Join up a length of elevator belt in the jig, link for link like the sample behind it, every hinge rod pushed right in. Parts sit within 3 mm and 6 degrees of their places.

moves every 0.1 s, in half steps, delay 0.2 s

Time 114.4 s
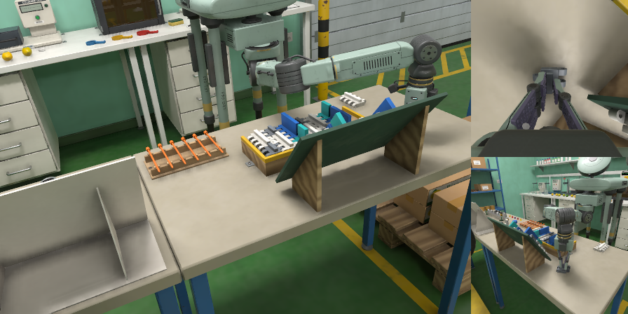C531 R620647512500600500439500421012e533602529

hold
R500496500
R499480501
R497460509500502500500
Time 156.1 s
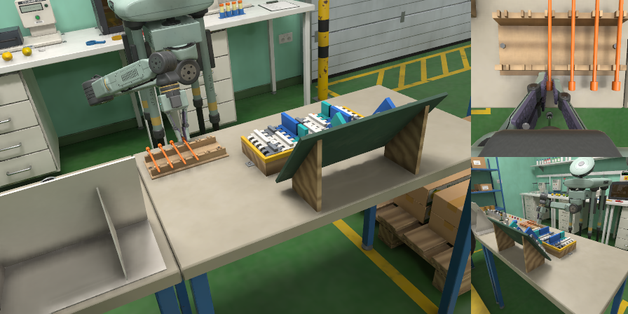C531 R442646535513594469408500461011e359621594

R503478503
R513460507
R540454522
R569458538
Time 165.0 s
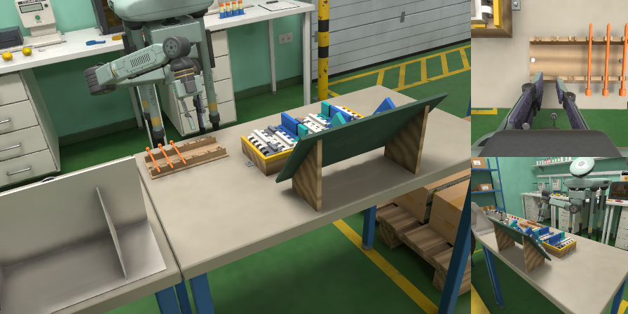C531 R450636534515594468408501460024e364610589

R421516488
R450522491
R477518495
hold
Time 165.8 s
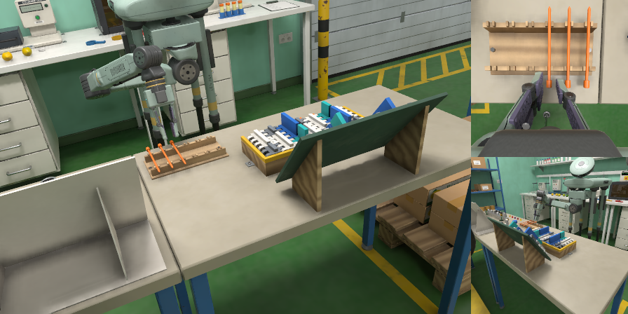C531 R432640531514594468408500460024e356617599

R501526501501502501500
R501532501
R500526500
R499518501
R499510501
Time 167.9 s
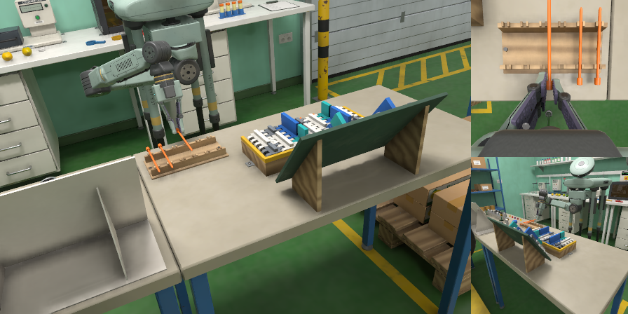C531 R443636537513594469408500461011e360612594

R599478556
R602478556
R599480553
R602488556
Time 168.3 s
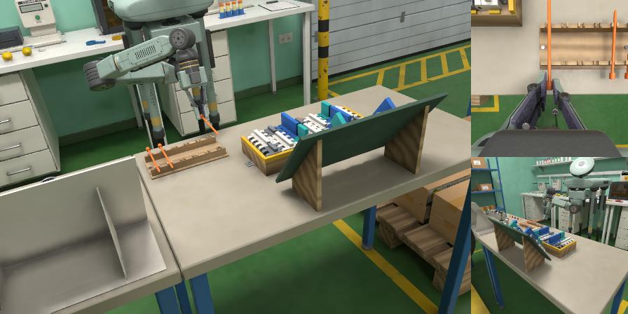C531 R463631549513594468408499461011e371601584

R599496556
R600504557
R597510555500498497500
R600520554e601484453
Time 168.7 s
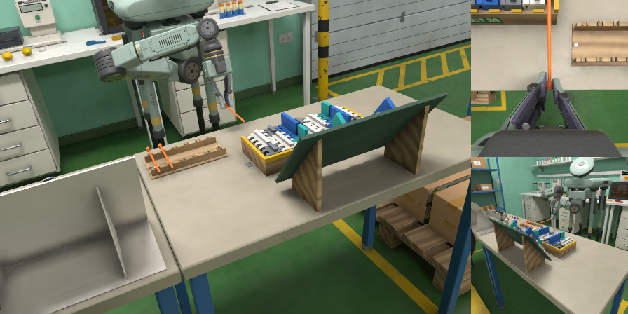C531 R484630560512594469408499461011e388591575

R596528553e608504448
R592538549e605506457
R579544539
R560536516
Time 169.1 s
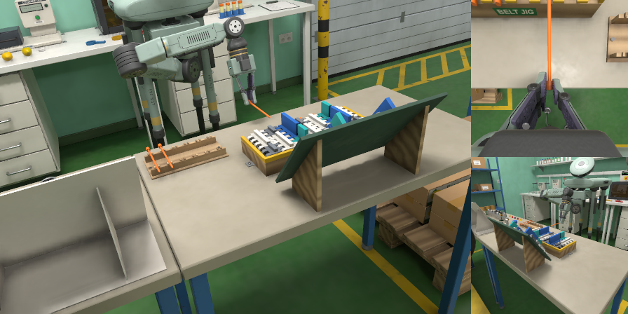C531 R503635571513594469408500461011e409589565

R541522492
R521510487
hold
hold
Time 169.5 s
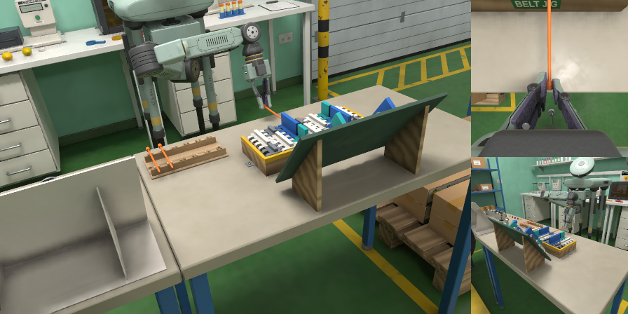C531 R513641573514594469408500461011e419589563

hold
R499500499
R500500497499500501500
R501502493
R503502491
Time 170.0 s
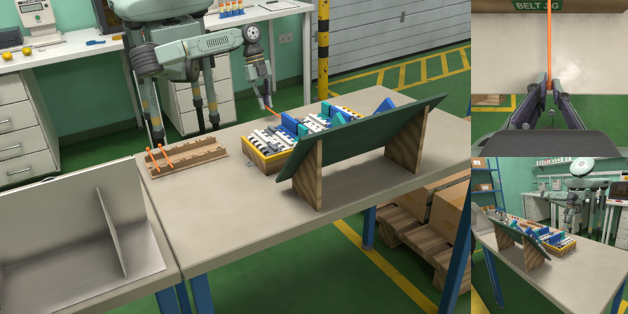C531 R513641572514594468408500461011e419589563

R503500491
R503498491
R504500490
R504500490
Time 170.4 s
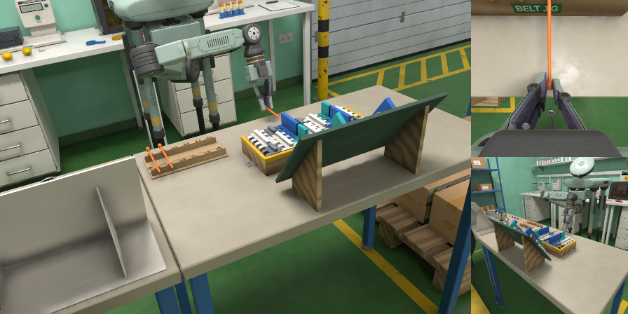C531 R513641570513594468408500461011e419589563

R505500491
R504500493
R503500491
hold
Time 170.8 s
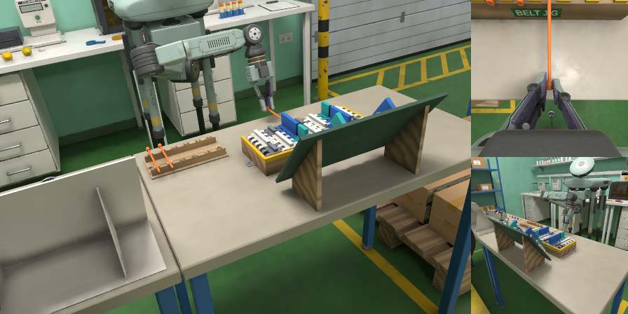C531 R514641569513594468408500461011e420589563

hold
hold
R508500483
R515500464
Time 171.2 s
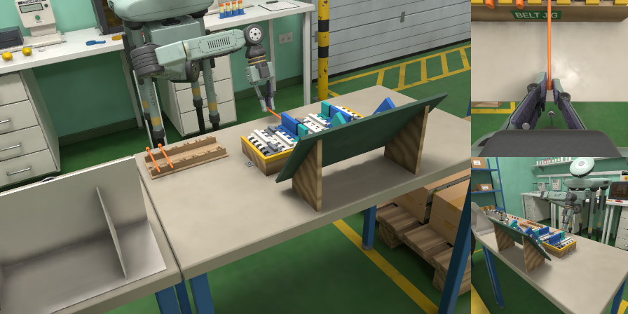C531 R514641568513594468408500461011e419590563

R519500454
R519500454500500500500
R520500456
R520500453
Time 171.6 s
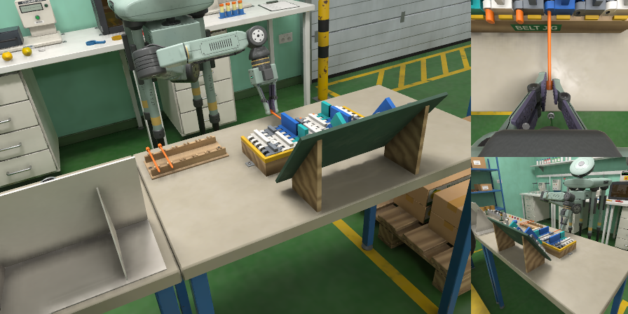C531 R518641560513594469408500461011e421591562

R519500454
R519500454
R519500454
R519500454
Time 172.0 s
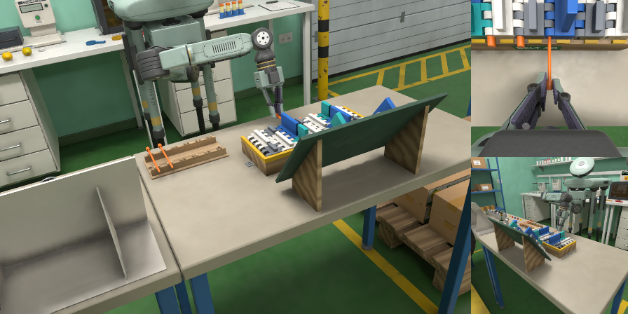C531 R522641550513594469408500461011e425592561

R517500456
R516500460500500500513
R511498474
hold
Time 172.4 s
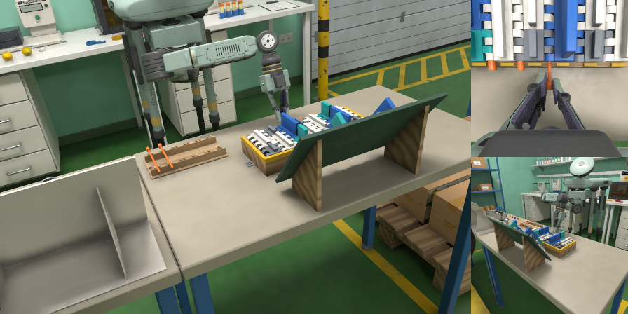C531 R526641541513594469408500461011e428594560

hold
hold
hold
R500500503
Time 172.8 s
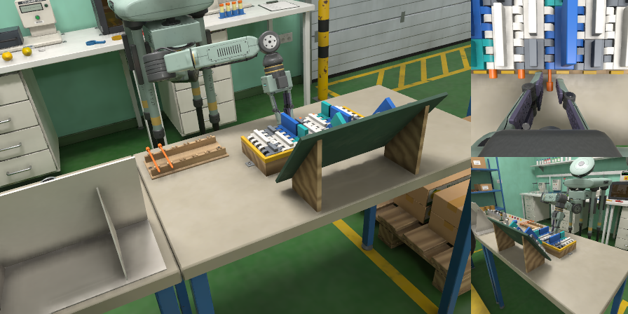C531 R526641540513594469408500461024e429594560

R493500519
R485500536
R478500546
R477500542
R478502523500500500500
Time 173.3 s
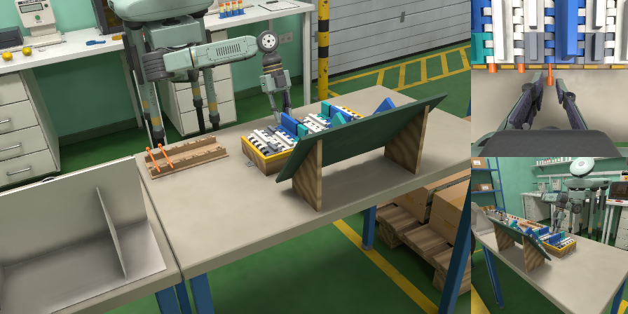C531 R524641545513594469408500461024e426593561

R479502505
R483500489
R490500485
R500500477
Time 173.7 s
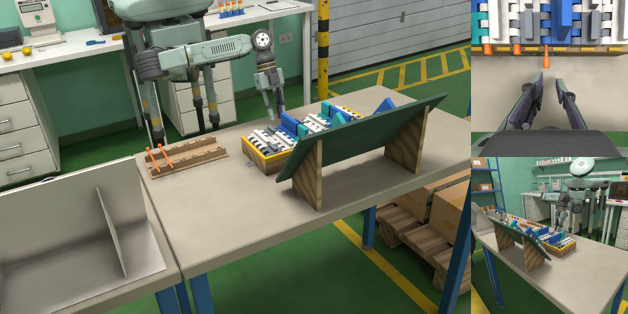C531 R520641549513594468408500461024e422592561

R508502474
R511500474
R509500479
R507500484
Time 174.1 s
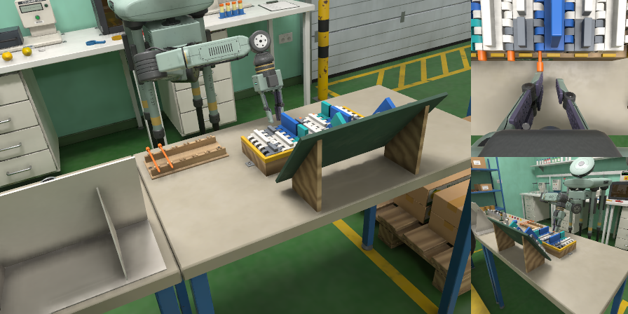C531 R520641544513594469408500461024e422593561

R504500490
hold
hold
hold
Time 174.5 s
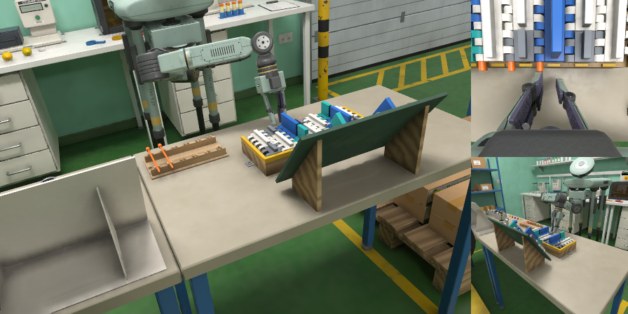C531 R521641541513594469408500461024e423594560

R479498508
R452494512
R422488503e424506513
R404484491
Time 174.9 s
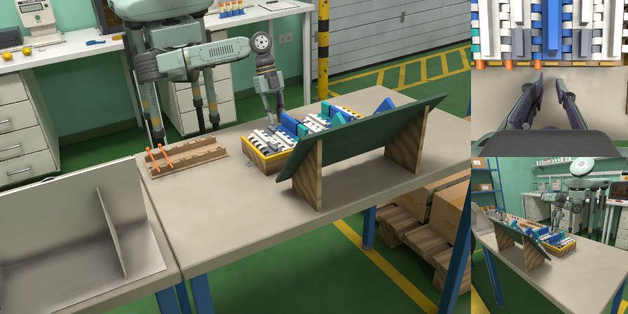C531 R517641542513594468408500461024e419593561

R392486482
R389486483
R392488482
R391488481
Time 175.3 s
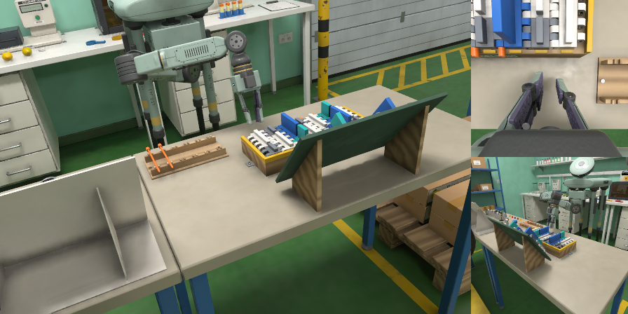C531 R496638540514594468408500461024e399595566

R392492482
R389494483
R389496483
R391496481
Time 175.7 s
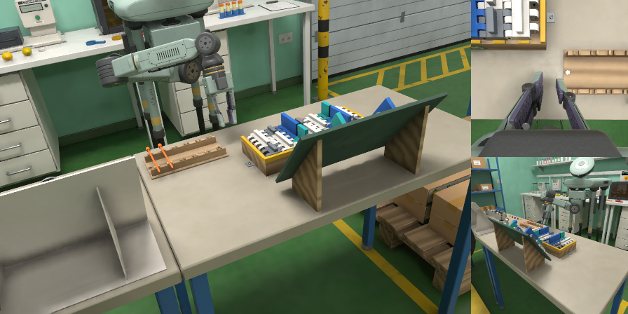C531 R474636536514594468408500460024e380599576

R394500481
R392502482
R392504482
R392504482
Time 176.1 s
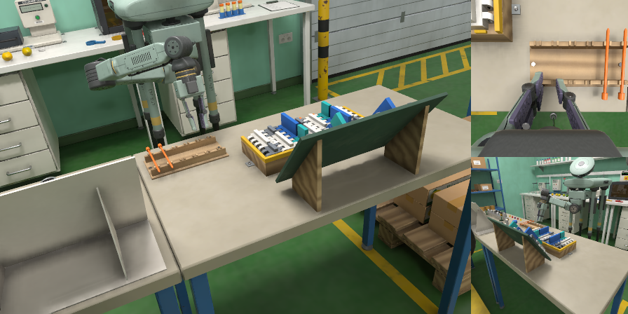C531 R451635532514594468408500460024e365606588

R392506482
R402508484
R426518487
R450524491
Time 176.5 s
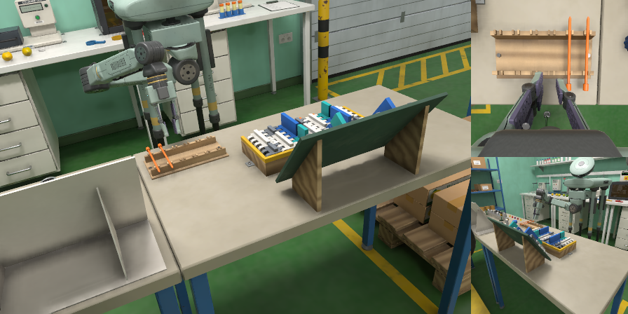C531 R430636528514594469408500460024e356612600

R477518495
R493508499
hold
hold
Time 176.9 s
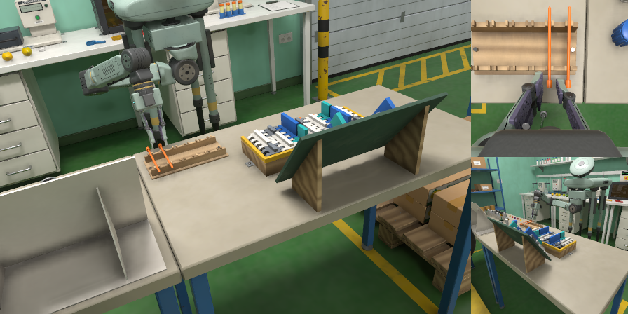C531 R423640527513594469408500461024e354615604

R500512500
R500524500
R500530500
R501524501
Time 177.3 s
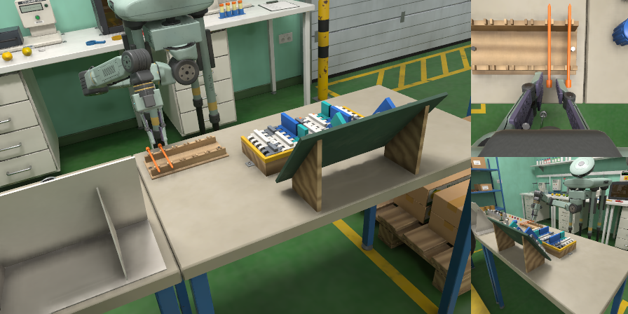C531 R423642527513594469408500461024e353616604

R501518501
R500510500
hold
hold
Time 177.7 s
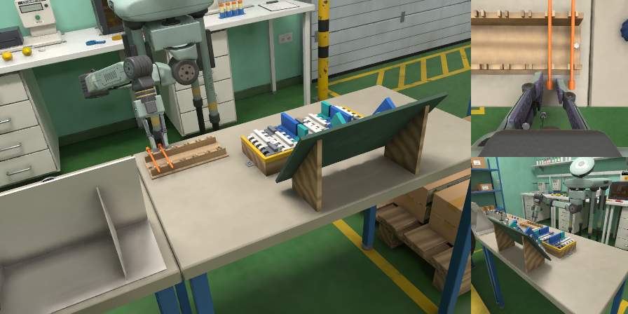C531 R423646527513594469408500461024e353619605

R500500500500500500476
hold
hold
hold
hold
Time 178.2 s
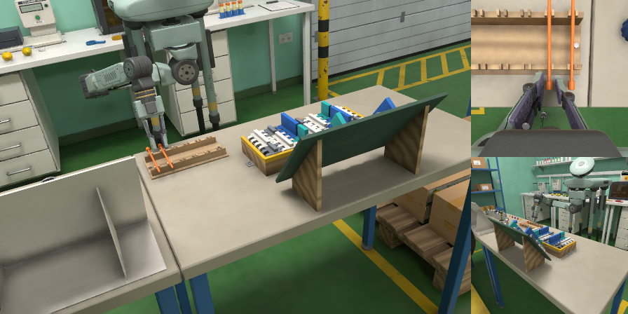C531 R423646527513594469408500461015e353619605

hold
R501496501
R506480503
R513464507
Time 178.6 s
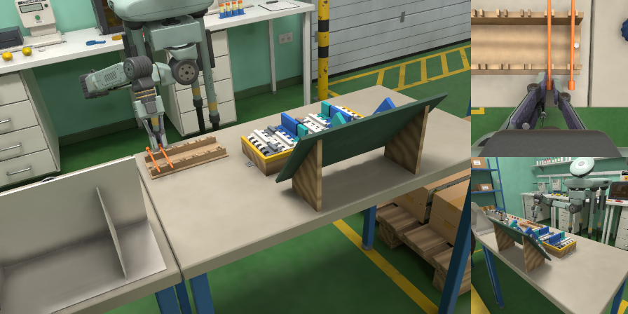C531 R423646527513594469408500461011e353619605

R536460520
R560466536e515478476
R583472546e523476464
R592478549e526470461
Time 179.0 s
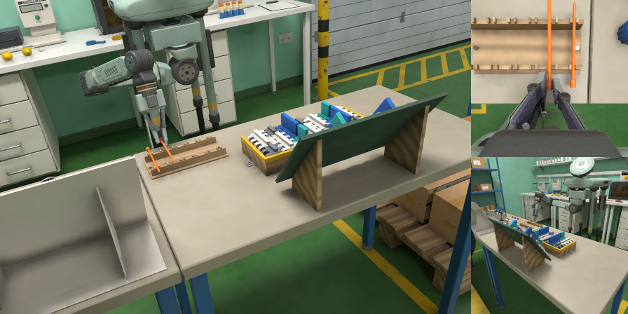C531 R428640530513594468408500461011e355614602

R593480550e530462460
R596480553e537454458
R596482553
R596484553
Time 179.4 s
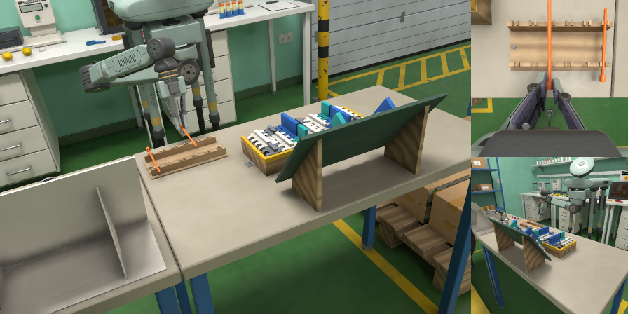C531 R447635540513594468408499461011e362606593

R597486555
R597490555
R596498553
R596506553
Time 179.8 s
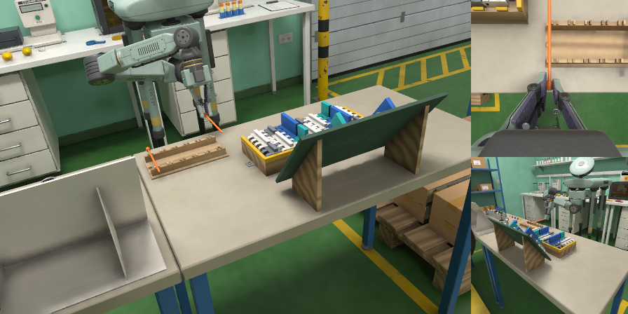C531 R466632552512594468408499461011e374595584

R593516553
R590524550e586498442
R586534546e589512442
R577538538e581508453
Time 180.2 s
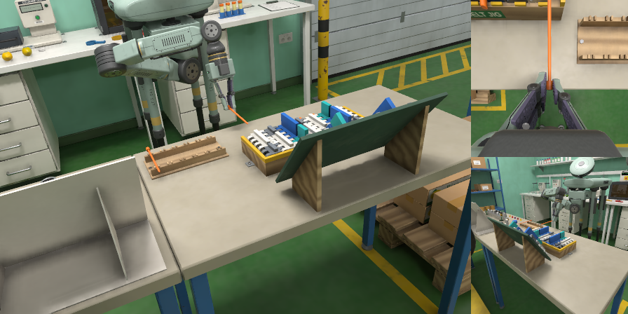C531 R485634563512594468408499461011e391589573

R557528516e557496475
R541518495
R519508485
hold
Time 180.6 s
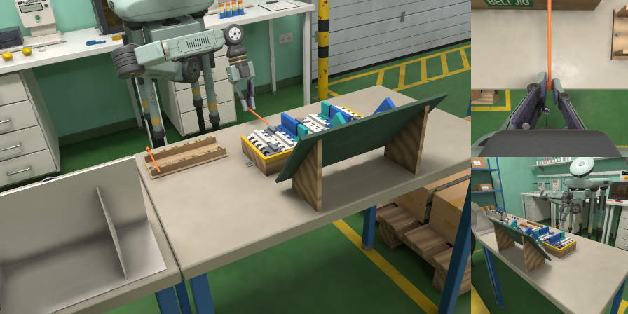C531 R500640569513594468408499461011e405589567

hold
hold
R500500500
R501500499499500499500
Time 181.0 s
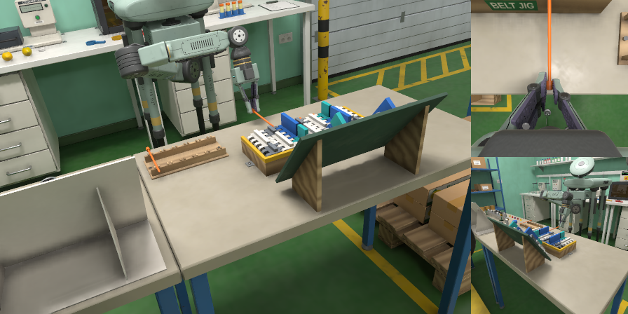C531 R501641567513594469408500461011e405590566

R503500494
R503502491
R503502491
R504500493
R505498491
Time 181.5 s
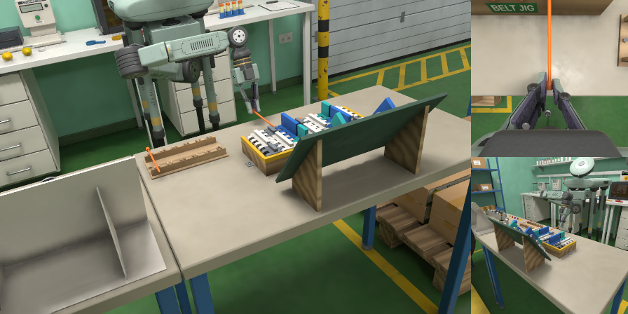C531 R502641566514594468408500461011e405590566

R504500490
R503500491
R503500491
R503500491
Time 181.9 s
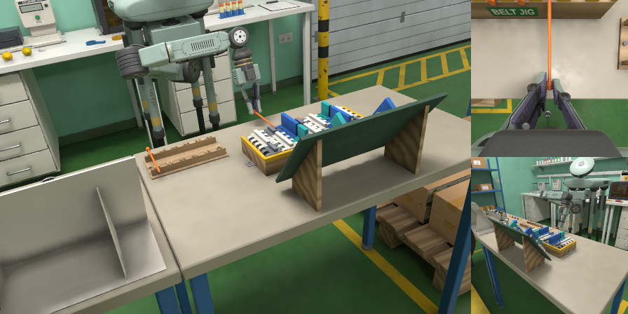C531 R503641564514594468408500461011e406590566

hold
hold
hold
R508500483
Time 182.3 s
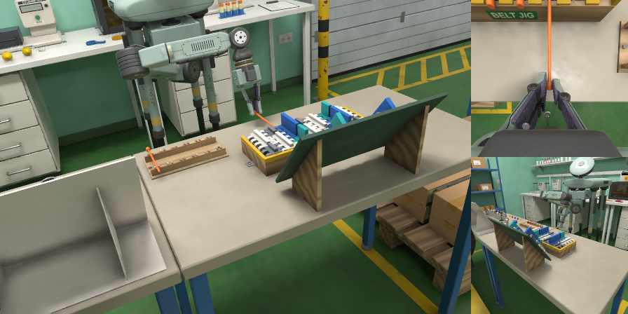C531 R503641563514594468408500461011e406590566

R515500464
R519500454
R519500454
R520500453
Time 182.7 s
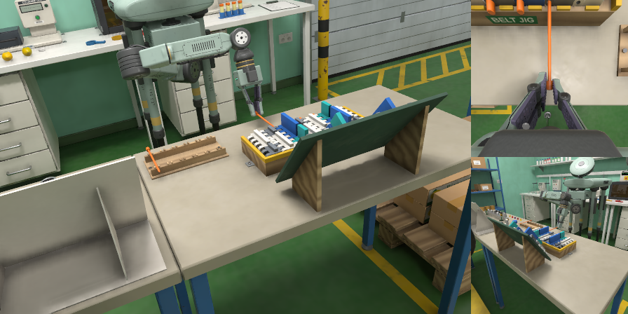C531 R505641559514594468408500461011e408591565

R520500453
R520500453
R519500454
R519500454
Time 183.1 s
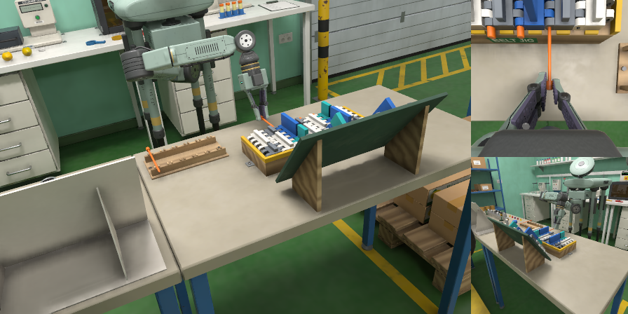C531 R509641549514594468408500461011e411592563

R519500454
R519498454
R516500460500500500513
R511500474
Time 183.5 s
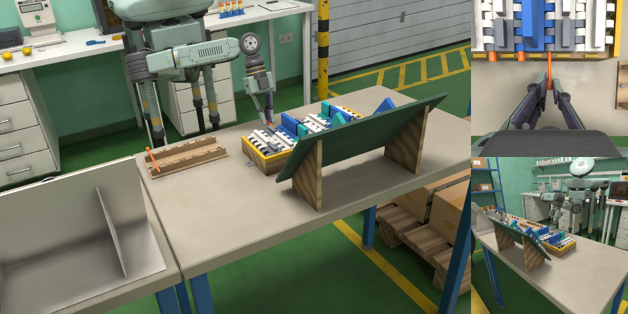C531 R513641539514594468408500461011e416594562

R504500490
hold
R499500504
R492500520
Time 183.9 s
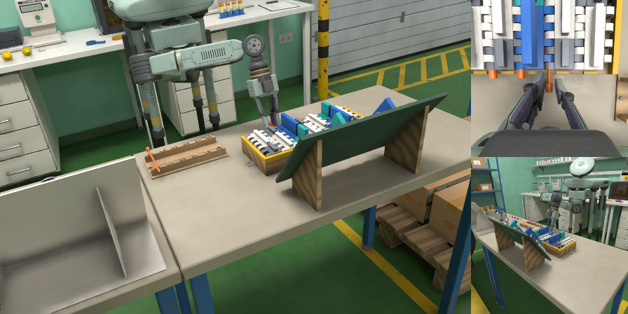C531 R515641535513594469408500461024e417594561

R484500537
R480498544
R478498540
R478500523
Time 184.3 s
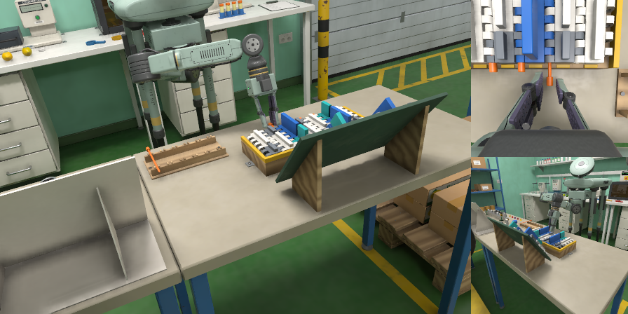C531 R513641540514594468408500461024e414593562

R479502505500500500500
R483502492
R490502485
R500500477
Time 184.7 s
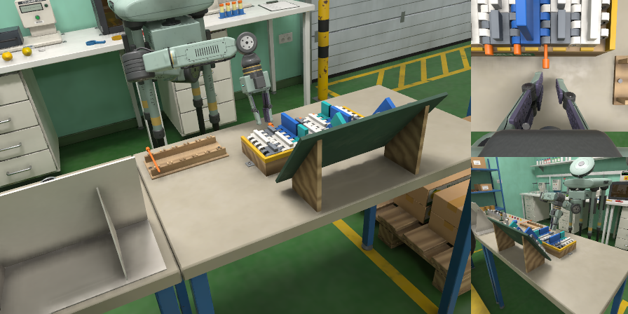C531 R508641544514594468408500461024e410593564

R508500474
R511500474
R509500479
R507500484
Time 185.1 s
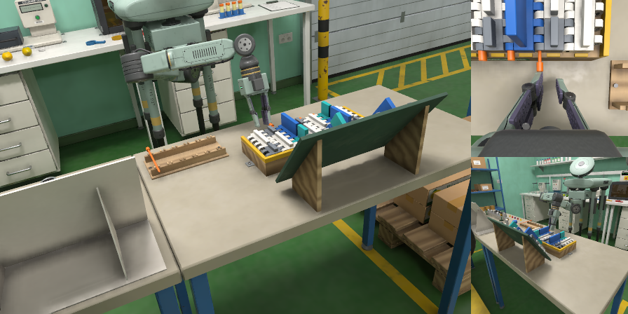C531 R509641539514594468408500461024e411594563

R504500490
R503500494
hold
hold
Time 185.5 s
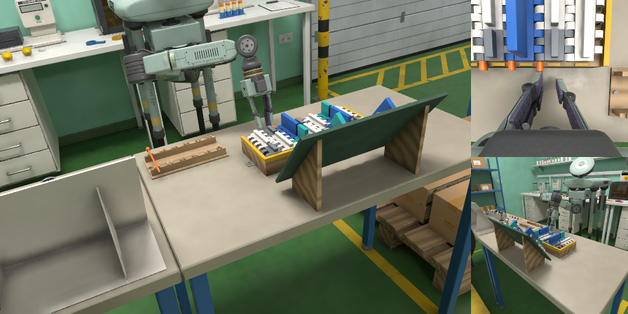C531 R510641536514594468408500461024e412594563

hold
R473496508
R447492512
R414486503
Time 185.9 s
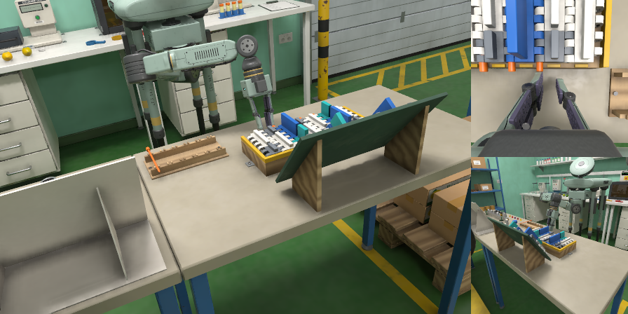C531 R509641537514594468408500460024e410594563

R395484491
R386484483500502500500
R385484481501504501500e406520546
R384486483
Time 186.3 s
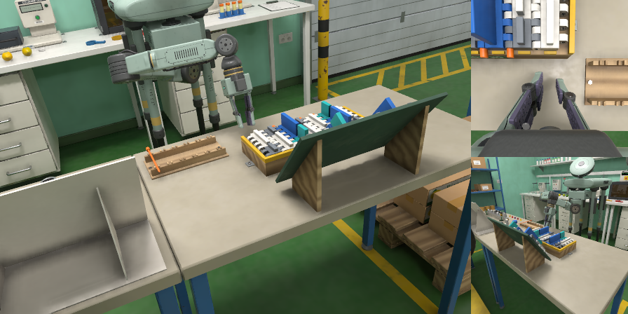C531 R489638536514593467408500461024e392595570

R384490483501502501500
R384492480501502501500
R381494480501504501500
R385498481
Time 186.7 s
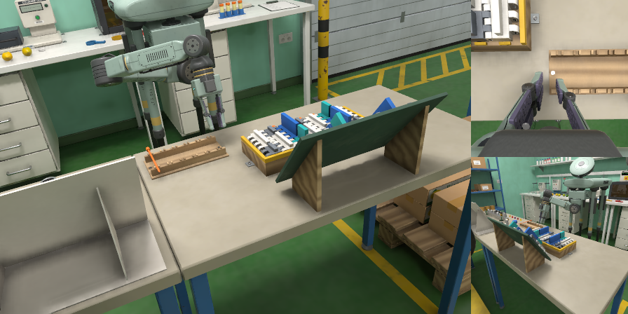C531 R465635532514594468407500463024e374600581

R384502483
R384504483500504500500
R386504483
R385506481
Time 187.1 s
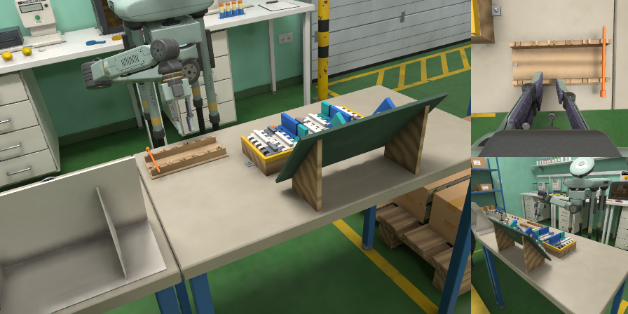C531 R441635528513594468407501464024e361607594

R389510483500502503500
R416518486
R445524491
R474520495
